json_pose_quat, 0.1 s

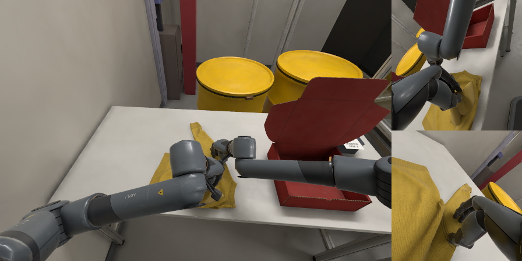R 588 -38 25, 1 0 -100, 85 53 1, 36, tips 17 20 124, 26 73 125, 6 73 125, -15 73 121. L 390 -1 149, -14 10 -99, -80 58 17, 0, tips 16 -42 122, 24 -57 124, 6 -56 123, -13 -53 121. Base. Head 7 46. Camera 130 10 669, 69 8 -72, 12 -99 0
{"right": {"position": [0.588, -0.038, 0.025], "rotation": [0.002, 0.487, 0.874, 0.002], "gripper": 0.036, "thumb": [0.017, 0.020, 0.124], "index": [0.026, 0.073, 0.125], "middle": [0.006, 0.073, 0.125], "ring": [-0.015, 0.073, 0.121]}, "left": {"position": [0.390, -0.001, 0.149], "rotation": [0.040, 0.454, -0.887, -0.076], "gripper": 0.000, "thumb": [0.016, -0.042, 0.122], "index": [0.024, -0.057, 0.124], "middle": [0.006, -0.056, 0.123], "ring": [-0.013, -0.053, 0.121]}, "base": [0.000, 0.000, 0.000], "head": [0.119, 0.800]}

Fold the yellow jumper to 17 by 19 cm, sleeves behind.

{"right": {"position": [0.588, -0.038, 0.024], "ring": [-0.015, 0.074, 0.121]}, "left": {"position": [0.388, -0.001, 0.149], "rotation": [0.043, 0.450, -0.888, -0.081], "thumb": [0.018, -0.051, 0.118], "index": [0.023, -0.049, 0.121], "middle": [0.006, -0.054, 0.122]}}
